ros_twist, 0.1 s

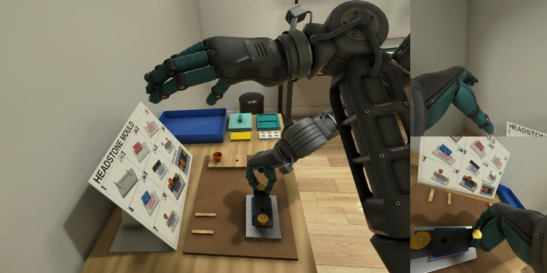R 445 -182 901, 1 0 -100, 83 -56 0, 20, tips 15 29 124, 24 63 126, 6 64 125, -10 43 56. L 559 30 1296, 81 -15 -57, -52 -64 -57, 96, tips 15 12 123, 21 -106 124, 4 -106 125, -13 -107 122. Camera 465 371 1435, 18 -83 -53, -98 -14 -13

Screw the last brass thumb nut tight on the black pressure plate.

right_twist: {linear: {x: 0.000, y: -0.001, z: 0.000}, angular: {x: 0.00, y: -0.01, z: 0.03}}
right_gripper: {position: 0.005}
right_thumb: {thumb_x: -0.005, thumb_y: -0.027, thumb_z: 0.006}
right_index: {index_x: 0.005, index_y: 0.016, index_z: 0.008}
right_middle: {middle_x: 0.001, middle_y: 0.016, middle_z: 0.005}
right_ring: {ring_x: 0.000, ring_y: 0.000, ring_z: 0.000}
left_twist: {linear: {x: 0.000, y: -0.001, z: 0.000}, angular: {x: 0.00, y: 0.00, z: 0.00}}
left_gripper: {position: 0.096}
left_thumb: {thumb_x: 0.000, thumb_y: 0.000, thumb_z: 0.000}
left_index: {index_x: 0.000, index_y: 0.000, index_z: 0.000}
left_middle: {middle_x: 0.000, middle_y: 0.000, middle_z: 0.000}
left_ring: {ring_x: 0.000, ring_y: 0.000, ring_z: 0.000}
